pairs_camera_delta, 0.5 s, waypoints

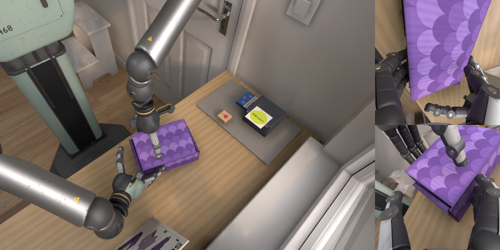R -159 124 822, 20 -57 80, 84 52 16, 126, tips 0 -76 145, 23 74 146, 0 74 146, -23 74 147. L -122 59 841, 3 70 72, 43 64 -64, 97, tips 0 59 145, 23 -58 147, 0 -56 147, -23 -56 147. Base. Camera 1608, 5 -56 -83

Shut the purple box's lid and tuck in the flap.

R: position x=-1 y=-1 z=+1 rotation rx=+0.2 ry=-0.3 rz=-0.3 thumb thumb_x=+0 thumb_y=+0 thumb_z=+0 index index_x=+0 index_y=-4 index_z=+2 middle middle_x=+0 middle_y=+0 middle_z=+0 ring ring_x=+0 ring_y=-1 ring_z=-1 | L: position x=+1 y=-30 z=-21 rotation rx=-0.5 ry=+0.2 rz=-0.3 grip=-2 thumb thumb_x=+0 thumb_y=-3 thumb_z=+1 index index_x=+0 index_y=+2 index_z=+0 middle middle_x=+0 middle_y=-1 middle_z=-1 ring ring_x=+0 ring_y=+1 ring_z=+0 | base forward=+0 left=+0 turn_left=+0.0
